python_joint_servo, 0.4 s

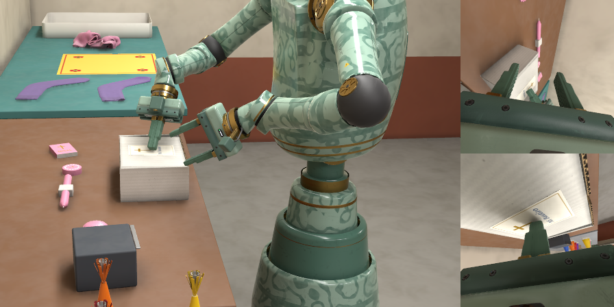R joints 47 31 -68 105 69 -62 12, 448 -5 100, 24 60 -76, -93 37 0, 0. L joints 21 72 -63 139 -9 -49 1, 391 204 162, 80 -37 -47, 43 -20 88, 60. Torso joints 346. Base. Camera 525 1688 667, -15 -93 -33, -99 15 3
right.servo_j([0.825, 0.544, -1.181, 1.837, 1.198, -1.084, 0.212])
right.gripper.move(0.000)
left.servo_j([0.366, 1.251, -1.100, 2.425, -0.149, -0.857, 0.023])
left.gripper.move(0.060)
torso.move(0.346)
base.move(0.000, 0.000, 0.000)

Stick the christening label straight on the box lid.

right.servo_j([0.824, 0.572, -1.183, 1.937, 1.184, -1.145, 0.307])
left.servo_j([0.365, 1.253, -1.099, 2.426, -0.152, -0.857, 0.024])
